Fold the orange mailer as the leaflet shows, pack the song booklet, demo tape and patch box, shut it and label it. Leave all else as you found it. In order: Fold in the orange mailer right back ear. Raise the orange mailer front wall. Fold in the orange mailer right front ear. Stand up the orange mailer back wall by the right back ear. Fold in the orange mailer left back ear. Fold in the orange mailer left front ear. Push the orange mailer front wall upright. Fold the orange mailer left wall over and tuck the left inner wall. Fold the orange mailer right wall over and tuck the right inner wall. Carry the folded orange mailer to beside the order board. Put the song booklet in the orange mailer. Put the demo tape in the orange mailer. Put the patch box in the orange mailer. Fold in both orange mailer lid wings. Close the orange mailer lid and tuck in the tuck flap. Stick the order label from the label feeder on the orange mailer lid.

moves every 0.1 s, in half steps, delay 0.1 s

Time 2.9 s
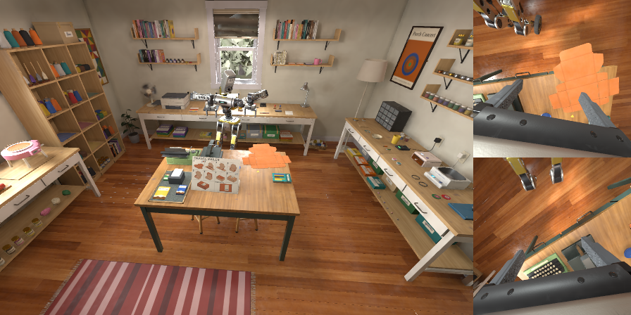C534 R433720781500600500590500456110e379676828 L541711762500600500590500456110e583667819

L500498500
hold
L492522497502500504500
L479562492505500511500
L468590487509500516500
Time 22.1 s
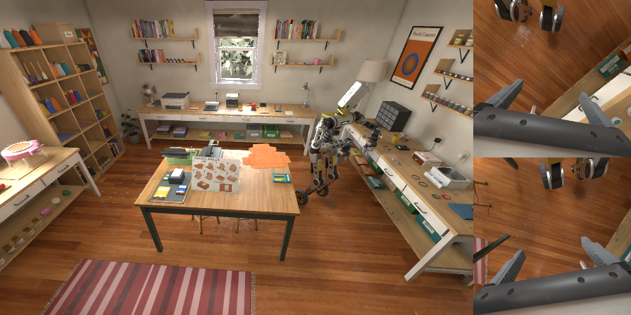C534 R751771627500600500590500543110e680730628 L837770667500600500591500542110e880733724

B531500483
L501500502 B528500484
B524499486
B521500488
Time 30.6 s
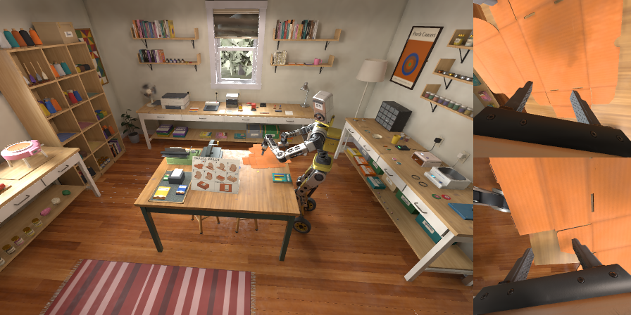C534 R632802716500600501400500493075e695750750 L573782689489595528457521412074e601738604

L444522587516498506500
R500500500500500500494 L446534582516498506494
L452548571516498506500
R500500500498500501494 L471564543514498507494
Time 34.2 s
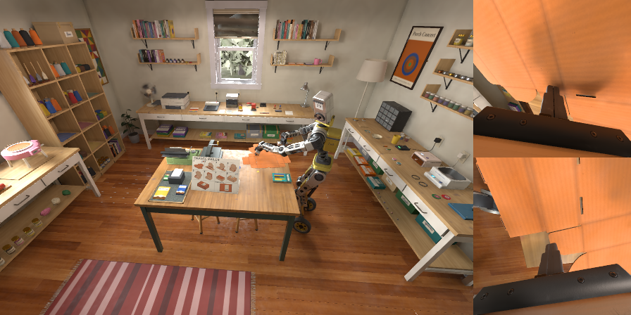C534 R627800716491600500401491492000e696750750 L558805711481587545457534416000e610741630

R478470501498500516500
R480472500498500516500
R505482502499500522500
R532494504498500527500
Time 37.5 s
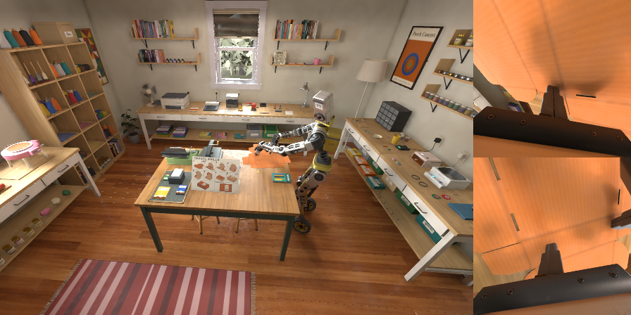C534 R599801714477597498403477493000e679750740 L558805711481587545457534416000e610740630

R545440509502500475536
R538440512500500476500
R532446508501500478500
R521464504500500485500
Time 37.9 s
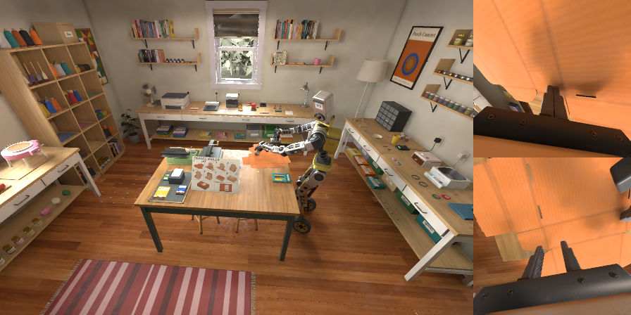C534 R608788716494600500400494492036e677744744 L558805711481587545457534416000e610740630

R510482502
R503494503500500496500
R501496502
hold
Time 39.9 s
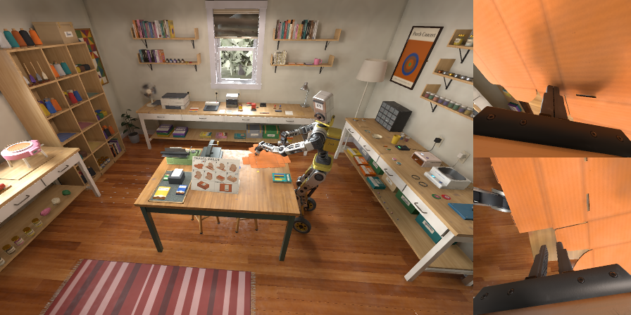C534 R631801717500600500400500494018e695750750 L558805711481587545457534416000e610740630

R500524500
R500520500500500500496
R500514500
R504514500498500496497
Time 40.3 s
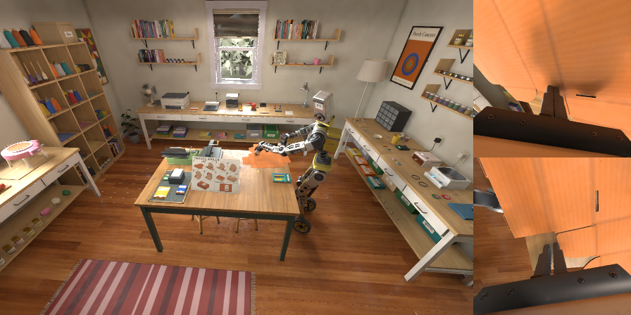C534 R631806717499600500400499494006e696751749 L558805711481587545457534416000e610740630

R501510502499500498500
hold
L504514500499500498500
R496506502
R492504501
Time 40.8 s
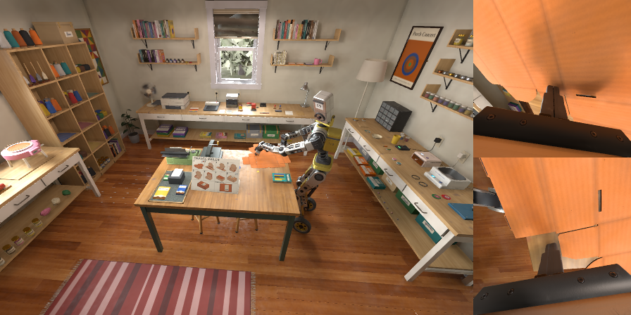C534 R632807717500600500400500494000e697751749 L558805711480587545457534416000e610740630

R483504501
R474502500
R476496500500500504500
R485488500499500509500
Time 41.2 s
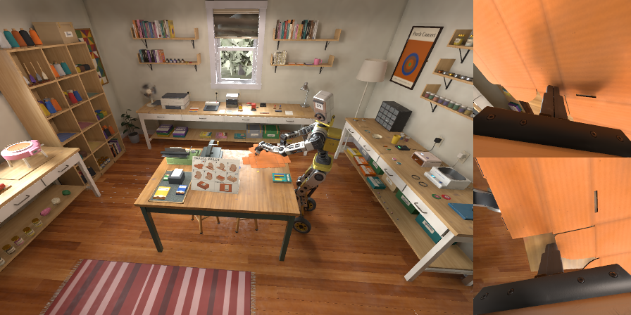C534 R630807716501600500400501494000e695751748 L558805711480587545457534416000e610740630

R485474500499500513500
R484464498499500518500
R478460499498500520500
R473462498498500520500
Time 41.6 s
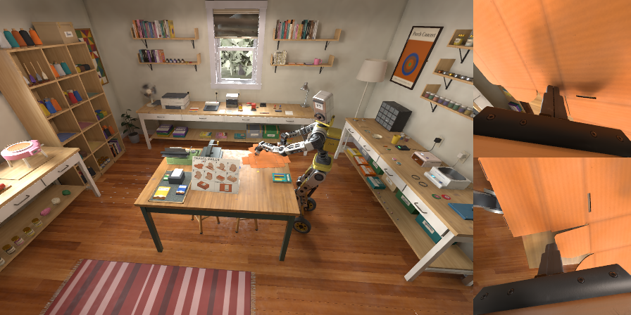C534 R629803717494600500400494494000e696751749 L558805711480587545457534416000e610740630

R469468498500500520500
R467472499499500518500
R474484500498500512500
R485498500
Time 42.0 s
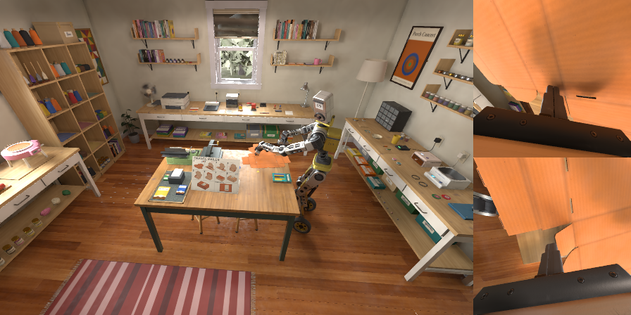C534 R625795716482598499402481494000e697749751 L558805711480587546457534417000e610740630

hold
hold
hold
R520496502499500513500
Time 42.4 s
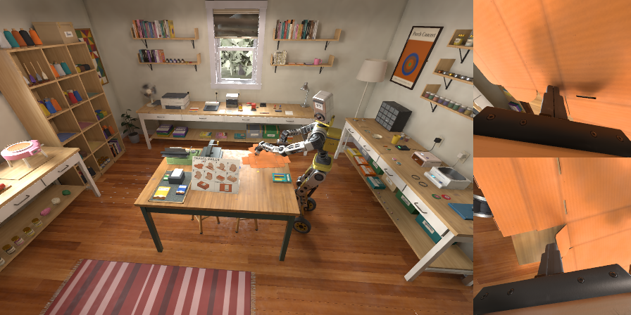C534 R623795716480598499402480494000e697749751 L558805711480587546457534417000e610740630

R543496503498500527500
R547514504498500531500e598490525
R536536502498500531500
R518550501498500531500
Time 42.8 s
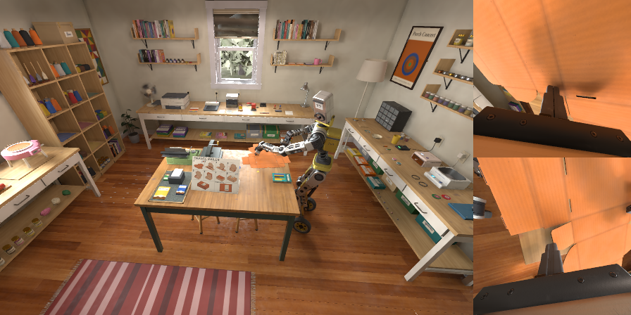C534 R630795717465594498407465494000e711748755 L558805711480587546457534417000e610740630

R504552500497500529500
R489538500
R476518500499500503500
R475496498
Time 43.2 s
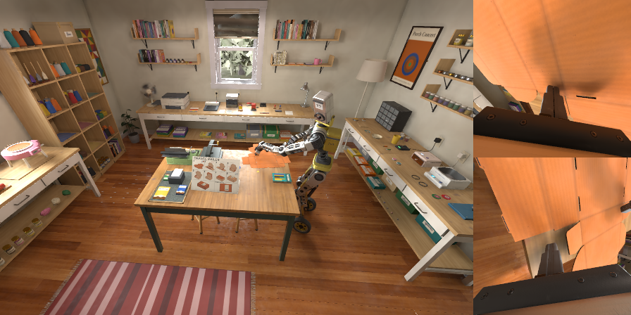C534 R632805717448585497415448495000e723750753 L558805711480587546457534417000e610740630

R485482500
R485472500501500497500
R480470500499500494500
R467466499500500489500
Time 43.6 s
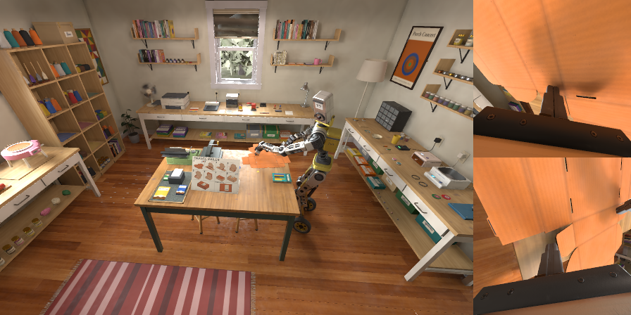C534 R627802716449586497414449495000e718751753 L558805711480587546457534417000e610740630

R452464499501500487500
R440470497501500487500
R436484497501500487500e416498486
R436500497501500487500
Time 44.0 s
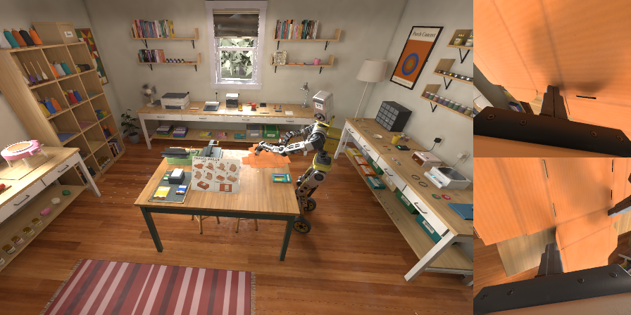C534 R618795716456590497410456495000e705751752 L558805711480587546457534417000e610740630

R437514496500500485500
R444530496502500484500
R448540496501500487500
R449544498500500489500
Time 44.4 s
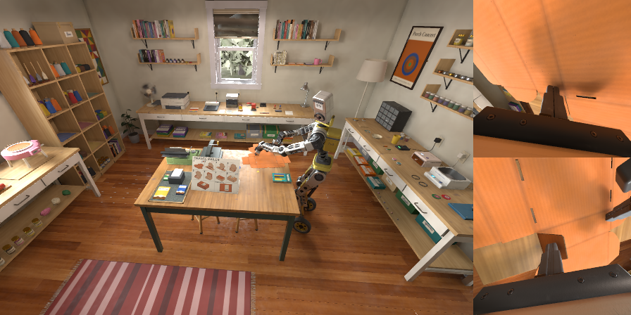C534 R605797715467594498406467494000e688751746 L558805711480587545457534416000e610741630

R452540499501500493500
R470524500
hold
R494508501
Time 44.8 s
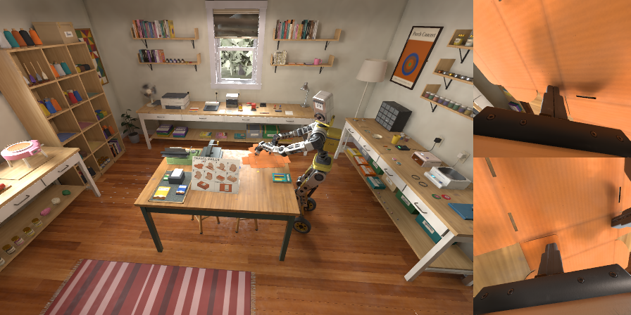C534 R597804714473596499404473494000e679750739 L558805711480587546457534417000e610741630

hold
R494506501499500503500
R498504501498500501500
R518484501499500492500
R541462504501500482500
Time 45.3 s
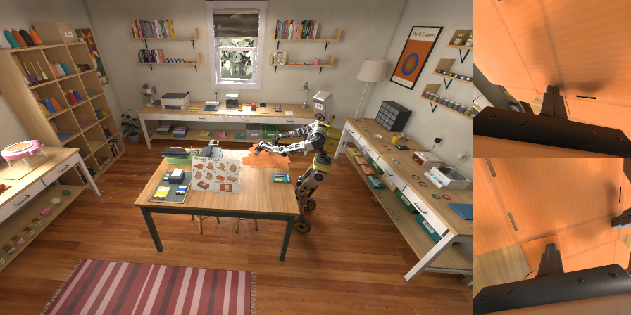C534 R597804714474597498404474494000e679750739 L558805711480587546457534417000e610741630

R550444509501500478500
R546438511500500476536e492472521
R539438509500500476500e488470518
R534446507501500478500e486474513
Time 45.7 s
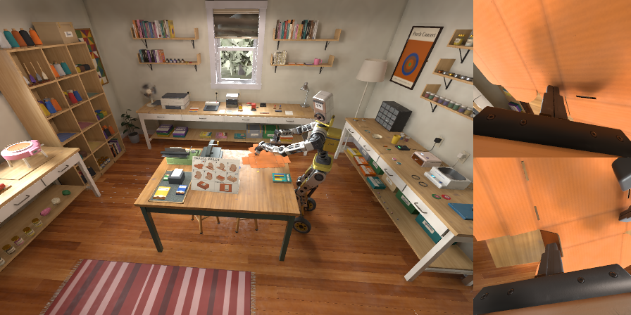C534 R607792716490600499401490494013e678746743 L558805711480587546457534417000e610741630

R522464506503500486500
R511482504501500493500
R504494500
R501496502
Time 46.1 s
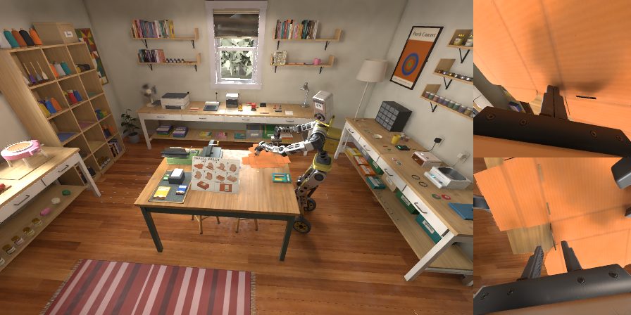C534 R611785717499600500400499493036e676743745 L558805711480587546457534417000e610741630

hold
hold
R500502500499500498500
hold
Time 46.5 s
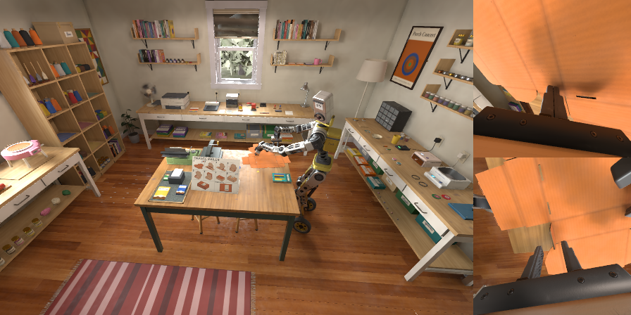C534 R611785717499600500400499494036e676743745 L558805711480587546457534417000e610741630

hold
R498530501 L506470498494500496500
R496560500500502500500 L506428493489502494500e473474483
R497574499 L508410473489502494500e464474457
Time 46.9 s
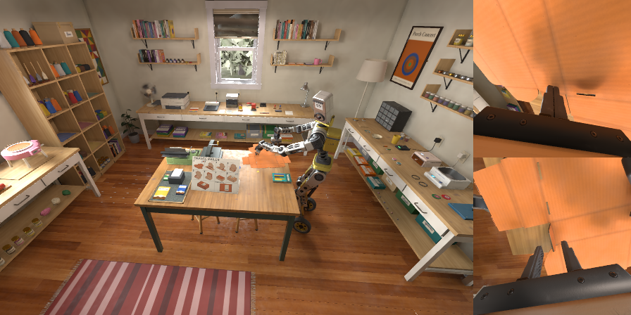C534 R611789717500600500400500494036e677743745 L559800711482588543457532416000e609740629

R497566499 L517426449489502494500
R498542501 L513458460492502497500
R498514501 L504486485
hold
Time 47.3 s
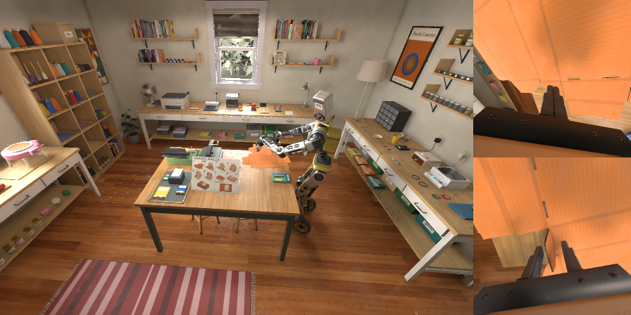C534 R610800717500600500400500494036e678747742 L561788704485591537457528414000e603737620

R500500500500500500494
hold
hold
R500500500500500500494
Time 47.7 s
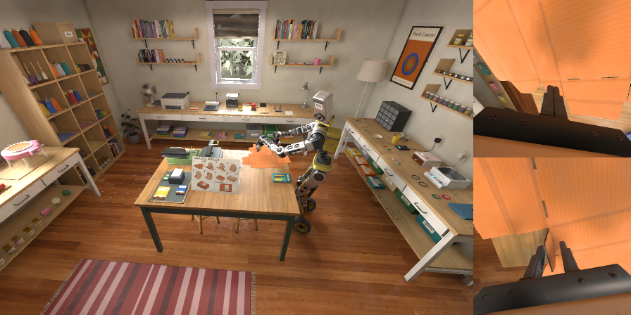C534 R610800717500600500400500494030e678747742 L561788704485592537457528414000e603737619

hold
R500500500500500500494
hold
R500500500500500500494
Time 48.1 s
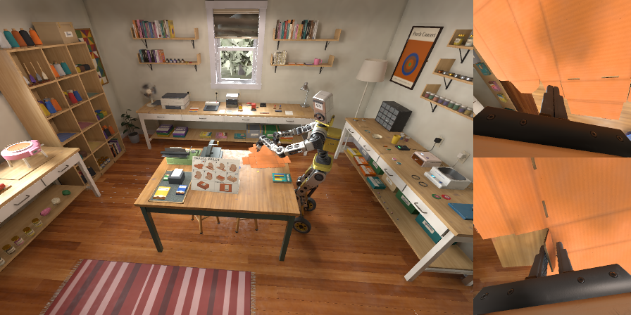C534 R610800717500600500400500494018e678747742 L561788704485592537457528414000e603737619

hold
R500502500500500500496
hold
R500500500500500500497
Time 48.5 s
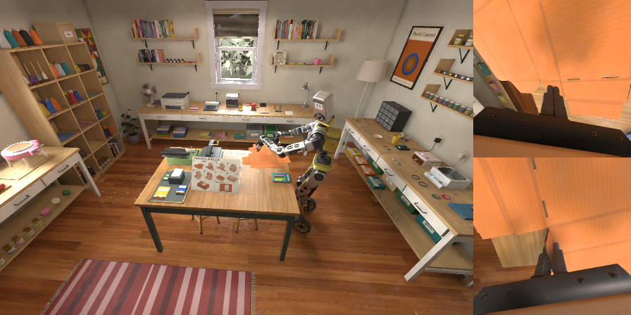C534 R610800717500600500400500494006e678747742 L561788704485592537457528414000e603737620

hold
hold
L503498492
L514492457495500498500
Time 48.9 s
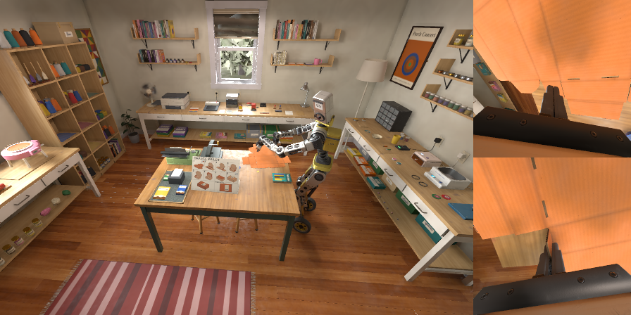C534 R610800717500600500400500494002e678747742 L561788704485592537456528414000e603737619

L525488417489500496500
L533488399487502495500
R501500502500498500500 L536488395487502495500
R503500523500486500500 L536490395487502495500
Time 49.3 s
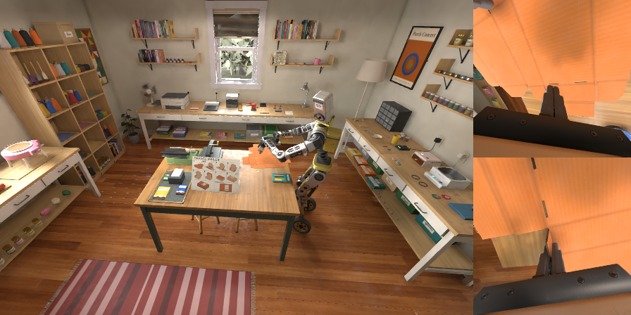C534 R610800717500600500400500494002e678747742 L567785687487594531456523413000e601739606

R506500545500472500500 L536490395486502493500
R507500556500466500500 L534490396486502493500
R503500553500466500500 L534488396484502494500e506482417
R502500549501466502500 L535490394484502494500e508476418
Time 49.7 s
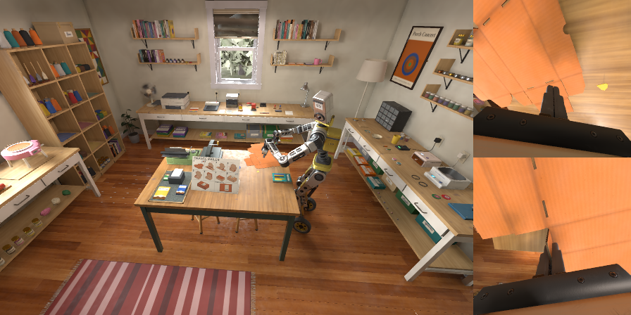C534 R611800726500600500403500474002e680745746 L574783664491597522456516412000e602739587

R500500546500466500500 L536488395486502493500
R496500541502466499500 L536488395487502495500
R488500533500466500500 L534490396487502495500
R484500524500466500500 L533490394486502493500
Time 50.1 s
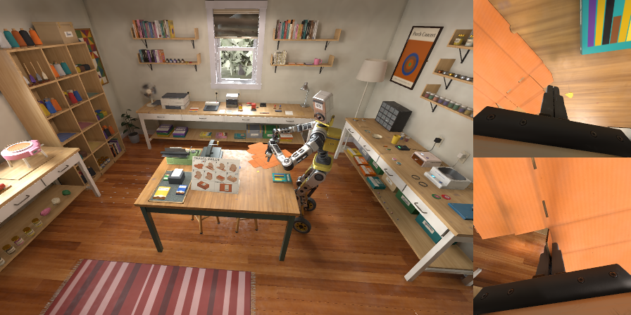C534 R610800736500600500413500450002e681742749 L582780642495599512455509411000e605734569

R480500515500466500500 L536488395486502493500
R475500502500466500500 L536488395487502495500
R470500496501466502500 L532490401487502495500
R466500486501466502500 L520494439
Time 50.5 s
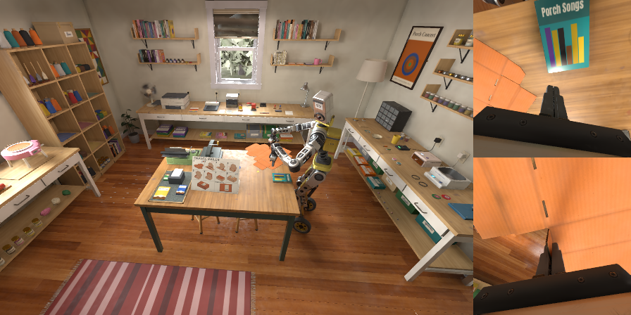C534 R606800738500600500429500430002e678739748 L589777620499600503454502411000e612724552

R462500483502466499500 L507498480495500498500
R460500478502466499500
R464500476500468500500
R478498483500480500500
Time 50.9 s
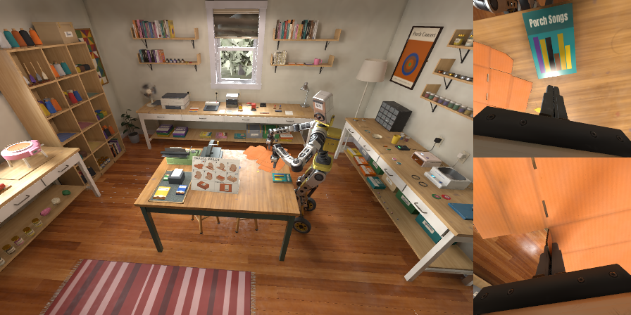C534 R598800734500600500449500414002e670737743 L591777615500600500454500411000e615720547

R491498495500494500538
R498500501
R500500500
hold
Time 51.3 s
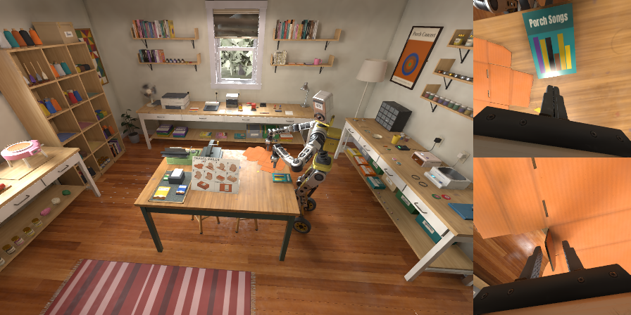C534 R596800733500600500454500411040e667736741 L591777615500600499454500411000e615720547

R500496500
R500470500
R500442500e502476521
R500430500e501468523
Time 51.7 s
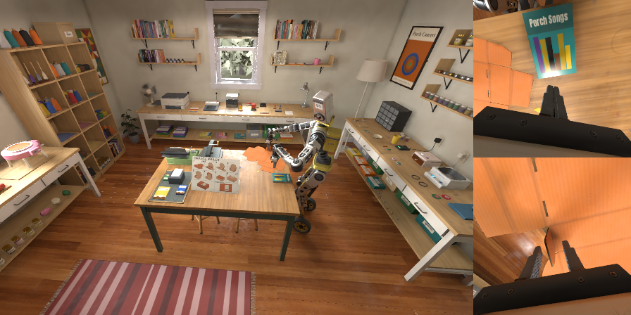C534 R596794732500600500454500411040e667734743 L591777615500600500454500411000e615720547

R501434502
R500460500
R500486500
hold
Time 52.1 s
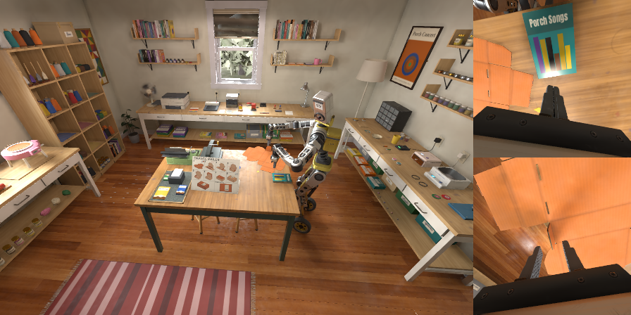C534 R596785732500600500454500411040e667730745 L591777615500600500454500411000e615720547

R500500500
R504500494500500500530 L504500505
R520500465 L529504531
R540500435 L557508561
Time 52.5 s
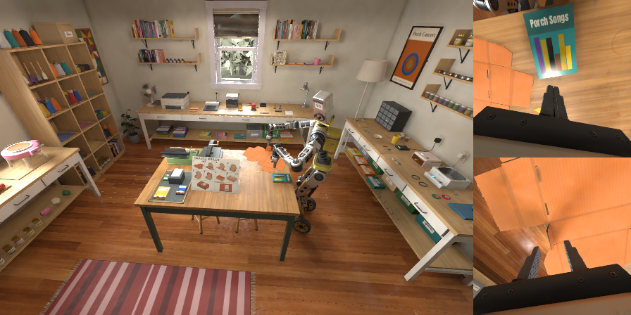C534 R596784731500600500454500411061e667730745 L592777616500600499454499411000e615720547

R549504422 L568510573
R547508423 L569512575
R542530432 L569512575
R535554446 L570512577e479550579
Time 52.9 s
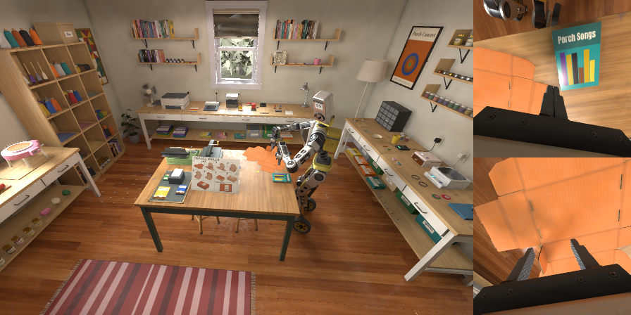C534 R607787713500600501454501411070e672737745 L608780634500600499454499411000e609734562

R520576470 L570512577e483544586
R506584489 L570510577e478530590
R501568497 L570512577502500499500e475514594
R500542500 L568518573e478504595
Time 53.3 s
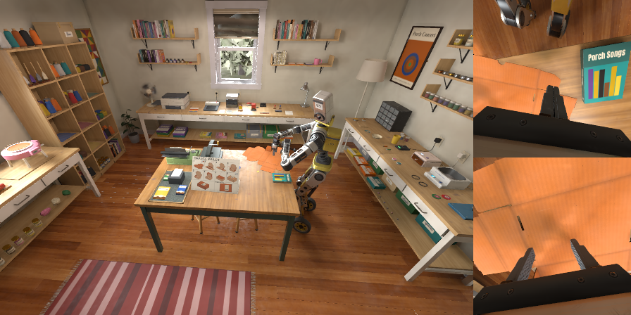C534 R610802709501600500454501411070e674743742 L622782648500600499454499411000e606741577

R498530501 L561538565e492510582
R498528501 L549558553e512526562
R500520500 L529572531e521532528
L511578510e520528500
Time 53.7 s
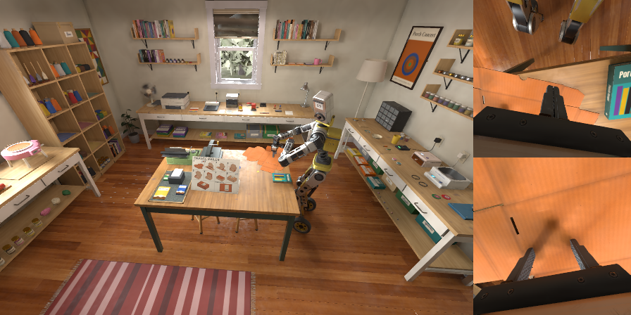C534 R610806709500600500454500411070e674745741 L634791661500600500454500411000e604744595

L500556500
L497528499
R503520501500500500500 L496510502
L498506501
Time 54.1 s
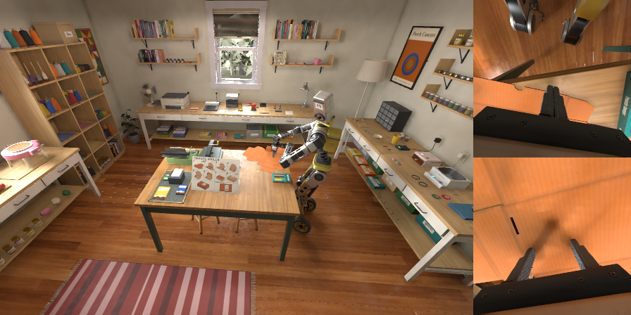C534 R610806709500600500454500411070e674745741 L634801662500600500454500411000e607748595

hold
hold
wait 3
L496500502
hold
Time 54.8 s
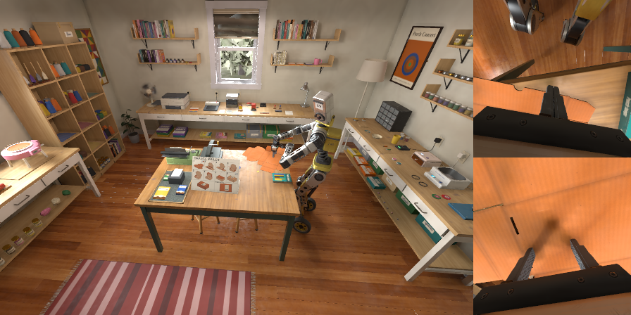C534 R610806709500600500454500411070e674745741 L634802662500600500454500411000e607748595

hold
hold
L497522499
L496538500
L494530501
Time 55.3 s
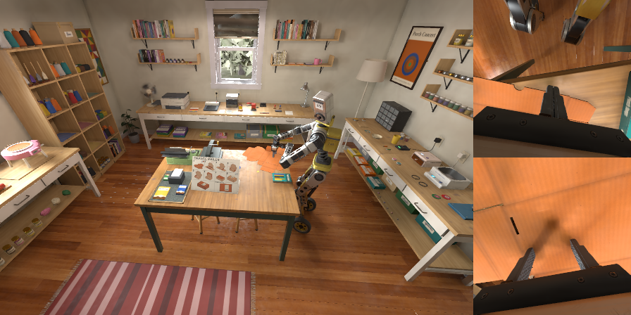C534 R610806709500600500454500411070e674745741 L634803662500600500454500411000e608748594

L490510507
L482502510
L475502513
L479502511
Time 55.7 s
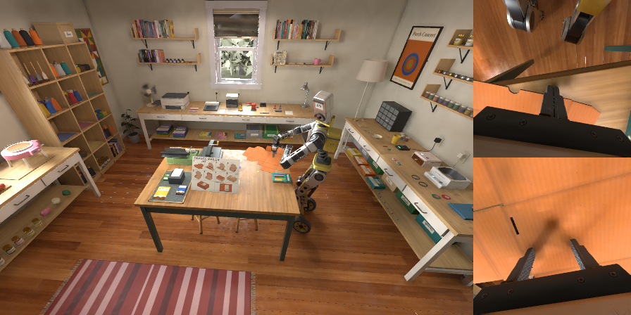C534 R610806709499600500454500411070e674745741 L633807662500600500454500411000e608749594

hold
hold
L489494509502500506500
L489486509506500508500
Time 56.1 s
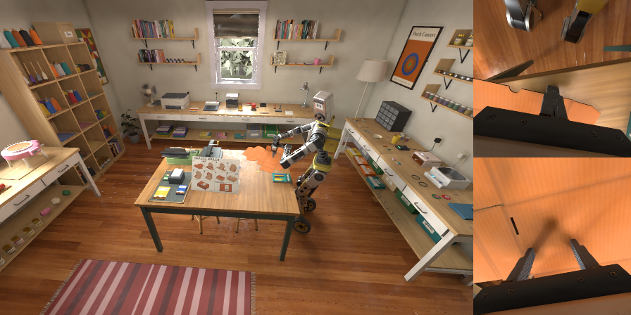C534 R609806709499600500454500411070e674745741 L631807662501600499454500411000e608749595

L489474509507500512500
L487466510509500516500
L488466507509500516500
L486468508508500514500
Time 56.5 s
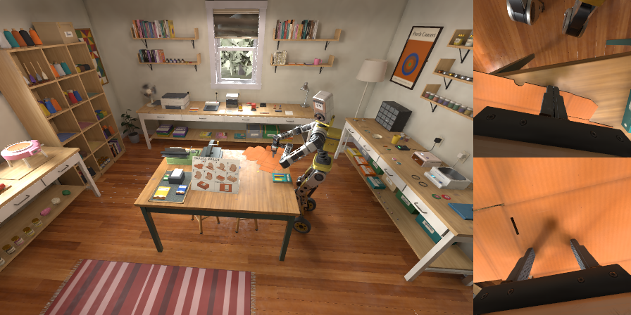C534 R609806710499600500454500411070e674745741 L629802664493600503454500411000e607747595

L481470511508500514500
L482474510509500516500
L506482498509500520500
L529492486511500526500e509510501
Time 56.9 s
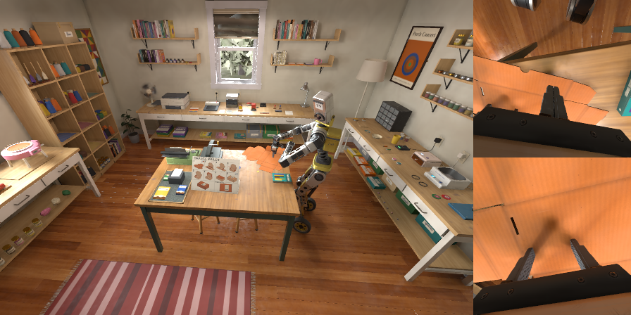C534 R609806710499600500454500411070e674745741 L626795665482598510454500411000e606746595

L537514480514500527500e516520497
L531536482516500526500e524526494
L518548492516500526500
L504550500513500525500
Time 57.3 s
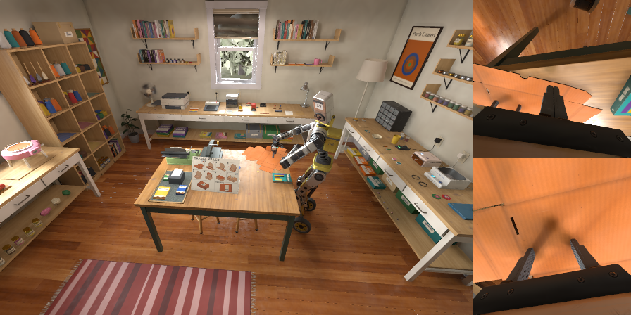C534 R609806710499600500454500411070e674745741 L633798662464591519454500411000e609750594

L488536507
L477518512
L476496510
L485482506
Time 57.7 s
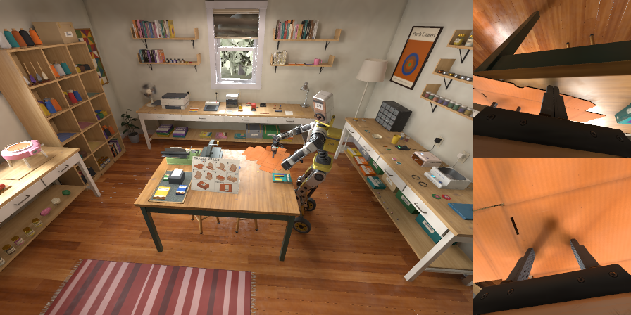C534 R609806710499600500454500411070e674745741 L631805663454585524454500411000e612752594

L488474507499500498500
L482472510498500494500
L468466516498500486500e474470496
L457464521499502478500e467458490
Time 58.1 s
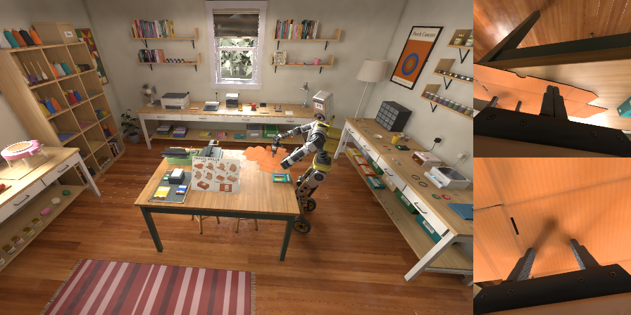C534 R609806710499600500454500411070e674745741 L628800664455586523454500411000e609750594

L450470526499502472500
L451482528497502467500
L450496530496502465500
L453508531496502465500
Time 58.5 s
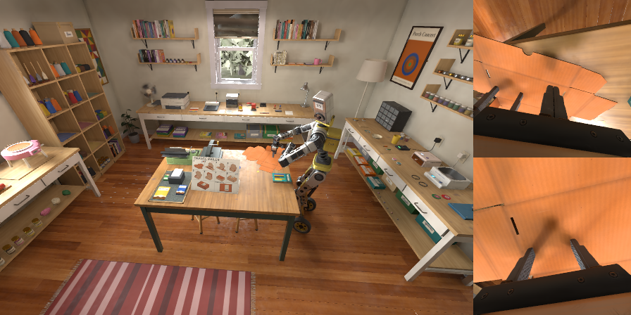C534 R609806710499600500454500411070e674745741 L618794670473594522454508412000e603742591

L456520530494504466500
L465528526491506469500
L478520516494502481500
hold
